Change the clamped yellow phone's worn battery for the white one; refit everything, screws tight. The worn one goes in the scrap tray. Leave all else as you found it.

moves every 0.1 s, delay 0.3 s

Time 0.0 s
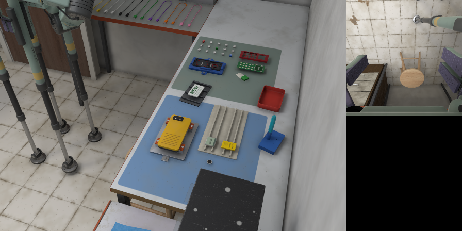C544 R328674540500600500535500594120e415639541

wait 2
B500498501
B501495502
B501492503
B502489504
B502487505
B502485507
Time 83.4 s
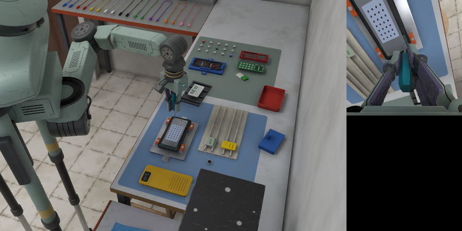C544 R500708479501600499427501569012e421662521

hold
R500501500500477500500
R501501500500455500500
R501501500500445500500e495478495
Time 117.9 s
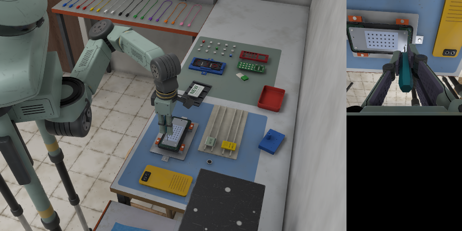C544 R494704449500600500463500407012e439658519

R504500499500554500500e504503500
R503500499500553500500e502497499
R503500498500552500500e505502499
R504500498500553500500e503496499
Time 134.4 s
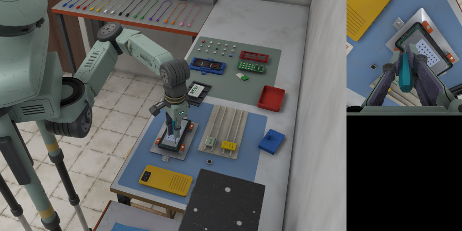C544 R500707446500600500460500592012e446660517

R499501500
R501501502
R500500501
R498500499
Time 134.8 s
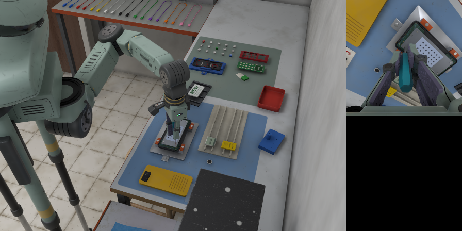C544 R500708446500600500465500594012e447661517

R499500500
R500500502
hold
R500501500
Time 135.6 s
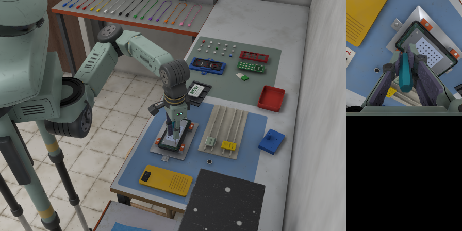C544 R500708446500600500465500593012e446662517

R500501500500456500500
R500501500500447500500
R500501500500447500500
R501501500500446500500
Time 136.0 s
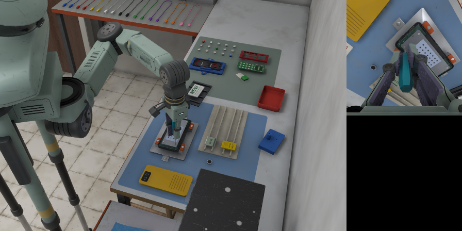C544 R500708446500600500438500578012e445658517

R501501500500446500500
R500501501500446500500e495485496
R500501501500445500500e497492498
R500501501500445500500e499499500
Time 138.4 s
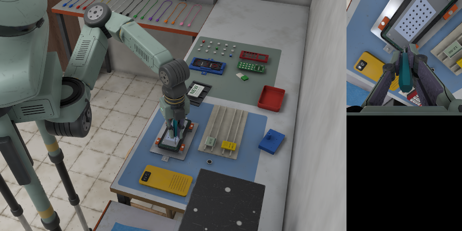C544 R500708447500600500592500539012e439640513

R500498500500542500500
R501500500500552500500
R501500500501553500500e511527508
R500500500501554500500e508521506
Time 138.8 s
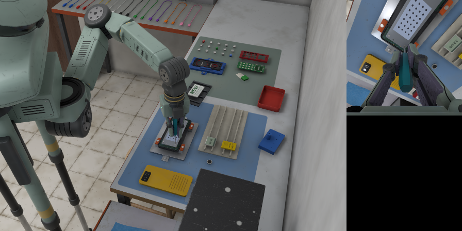C544 R500706447500600500598500518012e439642513

R500501500501554500500
R500501500500554500500
R500500500500554500500
R501500500500553500500e506515502
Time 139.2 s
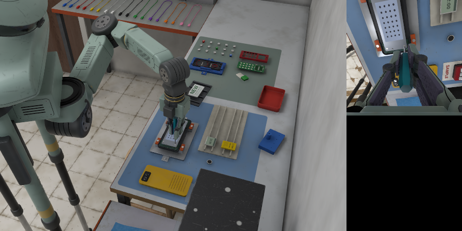C544 R500706447500600500583500444012e443652516

R500501500501553500500e502503500
R500501500501553500500
R500500500500554500500e500500500
R501500500500553500500e500500500
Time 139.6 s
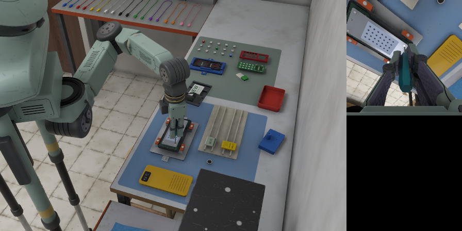C544 R501707447500600500509500400012e446660517

R500500500500554500500e498494499
R500501499500555500500e500500500
R500500500500553500500e500498499
R500500500500553500500e500501500
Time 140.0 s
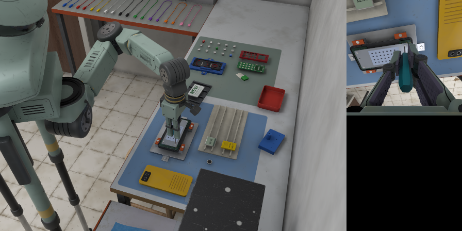C544 R501707447500600500443500418012e446660517

R500500500500554500500e502505500
R500501500500554500500e500501500
R500501500500554500500e501500499
R499500500501554500500e500496499
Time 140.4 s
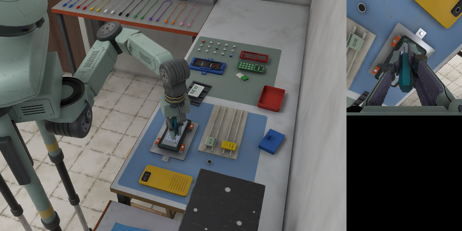C544 R501707446500600500400500492012e446661517

R499500499501554500500e502504501
R500500500500555500500e499498500
R500501500500551500500e500499499
R500502501500531500500
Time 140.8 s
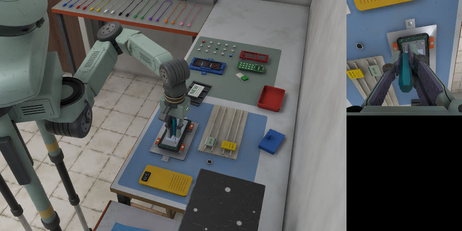C544 R500707446500600500424500565012e446660517

R501503500500512500500
R500502499
R499501498
R499501500
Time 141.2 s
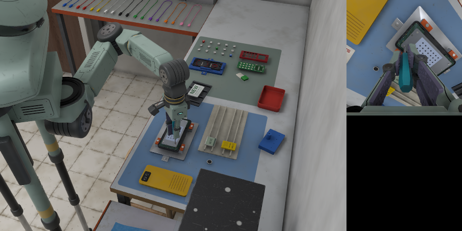C544 R501708447500600500463500593012e446661517

R501501502
R500501501
R498501499
R499501500
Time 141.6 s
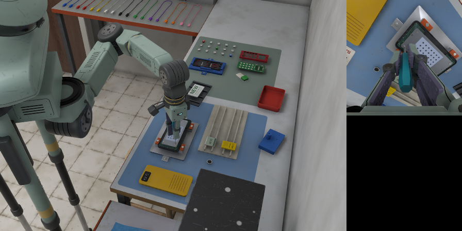C544 R500708446501600500463500593012e446661517

R500501502
hold
R500501500
hold
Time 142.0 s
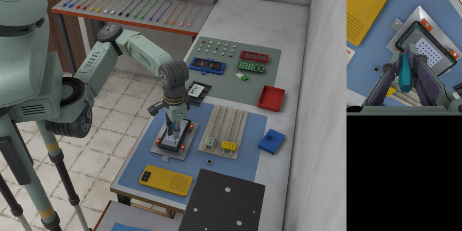C544 R500708446501600500463500593012e446661517

hold
hold
R500501500500477500500
R500501500500455500500
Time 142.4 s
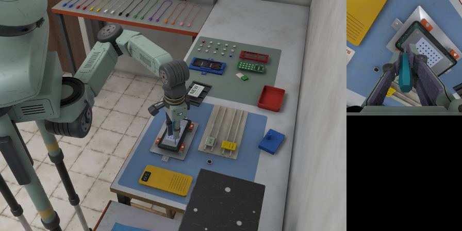C544 R500708446500600500463500593012e446661517

R501501500500444500500
R501501500500444500500
R501501500500443500500
R500501500500444500500
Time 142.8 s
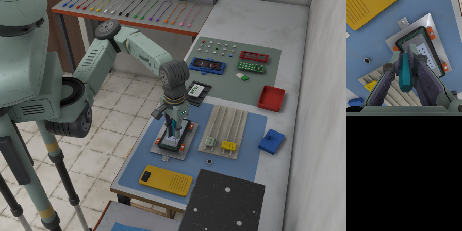C544 R500708446501600500429501570012e445658517

R500501501500443500500e495487497
R500501501500444500500e498496499
R500501501500444500500e501503501
R500501500500443500500e500499500
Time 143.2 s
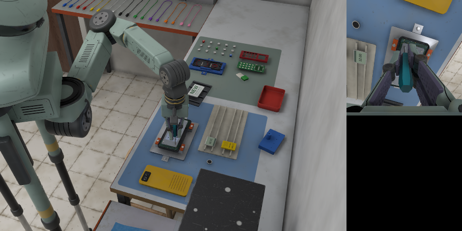C544 R501708446500600500401500485012e441647515

R500501500500444500500e500500500
R500501501500444500500e499498499
R500501501500444500500e500501500
R500501501500444500500e501504501
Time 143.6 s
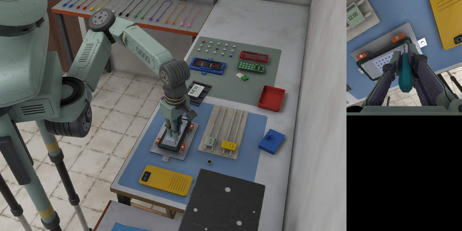C544 R501708447500600500436500423012e441647515

R500501500500444500500e500501501
R500501500500444500500e500501501
R500501500500443500500e499498500
R500501500500444500500e500500500
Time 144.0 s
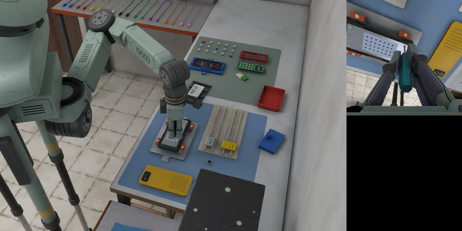C544 R501708447500600500512500401012e441647515

R500501500500444500500e499499500
R500501500500444500500e502505501
R500501500500444500500e499498500
R500501500500447500500
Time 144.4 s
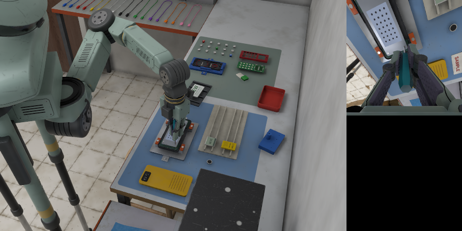C544 R500708447500600500581500442012e441647515

R500501500500466500500
hold
R500501500500498500500
hold
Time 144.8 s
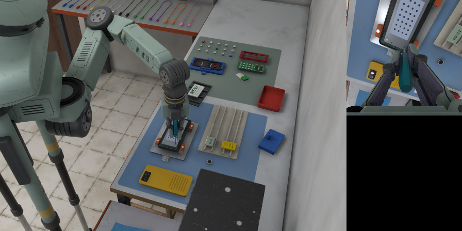C544 R500708447500600500598500517012e440643514

hold
R500500499
R500499499
R501498500
R501498501
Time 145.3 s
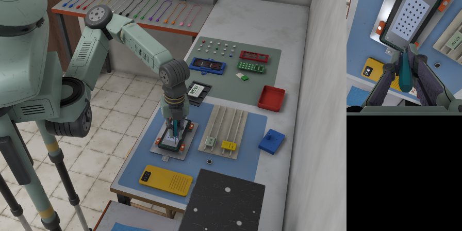C544 R500708447500600500598500520012e439643513

R500499501
R499499500500501500500
R500495500500502500500
R502491500500504500500
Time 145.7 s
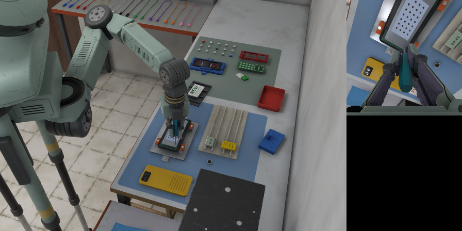C544 R500708447500600500598500519012e440642513

R510490501500513500500
R518492503500525500500e516512501
R528495504500536500500e526519500
R535497505500545500500e531522499
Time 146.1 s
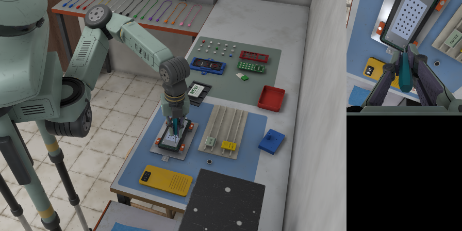C544 R501706447500600500599500517012e439642513

R538499505501550500500e533522496
R540500506501553500500
R540500505500553499500
R540499505500553499500
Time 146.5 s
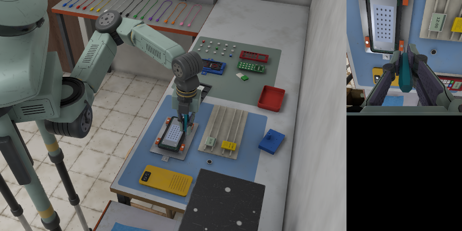C544 R511703448500600499595500469012e449649513

R540500506500554499500e524501488
R541500506500555500500e524498486
R540499506500553499500
R540501505500553499500e524505485
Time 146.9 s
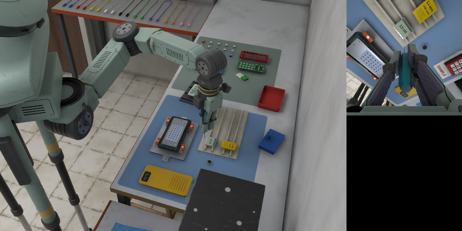C544 R528703450499600500546500411012e462657510

R541501506500554499500e523496482
R541499506499554499500e523497481
R541498506499554499500
R540500505499553499500
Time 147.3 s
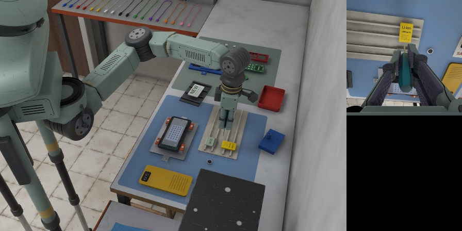C544 R547703453498600500460499408012e476657501

R541500505500554499500
R540500506500553498500
R537500505500549498500
R534500505500545499500
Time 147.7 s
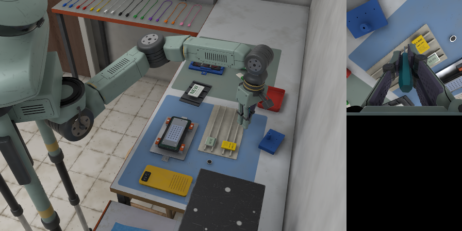C544 R563703455498600499411497455012e484659494

R528501504500537499500
R522501503500529499500
R514502503500519499500
R509501502500512499500
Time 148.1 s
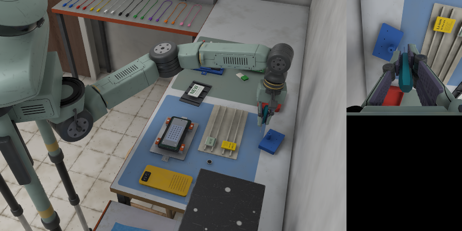C544 R578703457498600500403498524012e494660482

R504501501
hold
R500500500500500500500
hold
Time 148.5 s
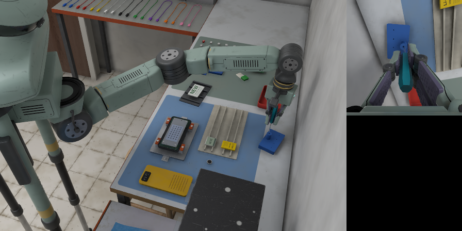C544 R585704458498600500415498553012e499660474

hold
R501503501
R501506502
R501508501
R500508500
